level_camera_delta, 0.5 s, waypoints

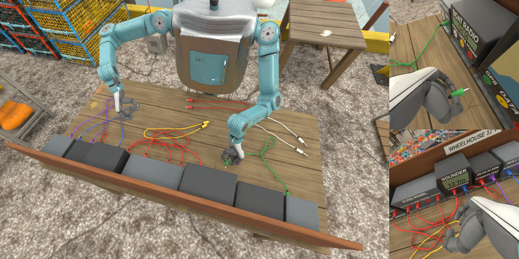R -304 690 508, 80 57 -21, -56 56 -61, 15, tips 18 26 107, 17 68 108, 7 43 74. L 128 798 295, -59 76 -25, -80 -55 22, 2, tips 18 -35 106, 20 -57 108, 7 -45 62. Base. Camera 1672, -2 86 51, 100 3 0

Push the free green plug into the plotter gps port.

R500500500500500500501t500500500i499501500m500500499 L487517461500497501498t502481489i503517487m500500501
